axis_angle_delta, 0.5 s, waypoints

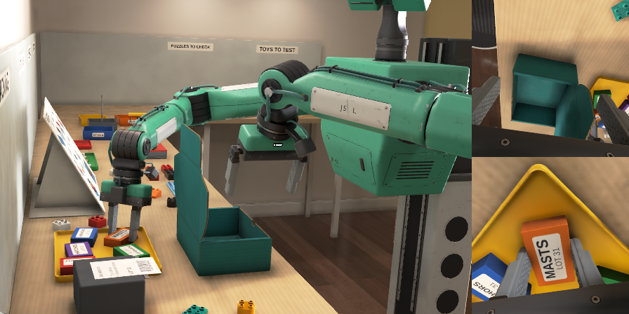R 673 -61 22, 10 14 -99, -80 59 0, 44. L 456 272 218, 3 -36 -93, 100 5 1, 110. Base. Camera 803 1257 495, -28 -94 -21, -96 28 4

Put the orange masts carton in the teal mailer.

right position: -0.4 -0.8 2.9; rotation: -0.06 0.36 -0.93 0.8; gripper: 3.9
left position: 0.0 0.0 0.0
base: 0.0 0.0 0.0
